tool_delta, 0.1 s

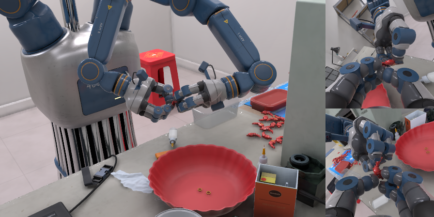R -13 389 819, 88 43 -18, -39 46 -80, 0, tips 0 -13 108, 15 11 112, -15 8 110. L 21 371 794, -96 18 -20, -3 66 75, 0, tips 0 6 107, 17 -6 110, -16 -5 110. Camera 519, -3 43 90, 100 7 0

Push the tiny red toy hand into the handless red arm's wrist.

R500500500t500503498i498495497m500500500 L500500501t500498498i499501499m500502499
